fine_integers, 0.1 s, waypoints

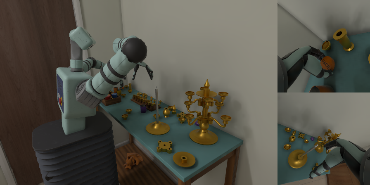R 360 -195 334, 0 -1 -100, 82 -57 1, 81, tips 13 -10 103, 18 89 104, 3 90 105. L 581 597 34, 0 0 -100, -60 -80 1, 42, tips 13 -12 105, 18 -67 105, 3 -66 105. Base. Camera -121 -992 580, 46 82 -33, 86 -51 -6
36013,-19461,33440,27819,14458,-5,8060,1265,-1035,10330,1783,8898,10428,341,8963,10528,58067,59726,3394,29750,-9929,-35,4197,1266,-1197,10454,1777,-6705,10520,289,-6605,10509,0,0,0

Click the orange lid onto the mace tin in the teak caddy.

35956,-19501,33457,27740,14673,70,8060,1258,-1031,10331,1785,8896,10429,337,8960,10529,56045,59550,6692,28846,-11049,-317,2728,1409,-3450,10043,1721,-5238,10319,331,-5661,10314,7,68,-1
